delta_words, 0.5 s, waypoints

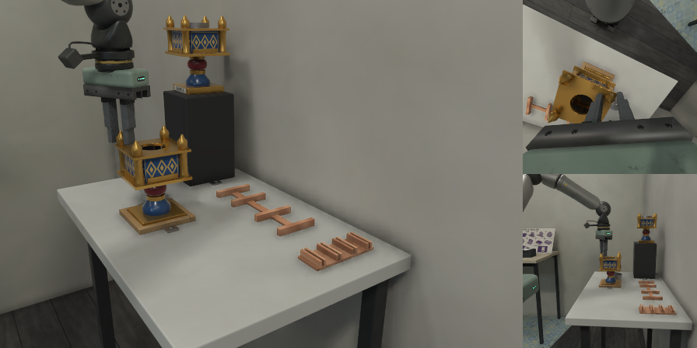R -252 202 797, 0 100 0, -90 0 44, 25. Base. Camera 357, 0 32 95, 100 -1 0

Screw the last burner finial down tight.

R left 1 ccw 42 B500500500
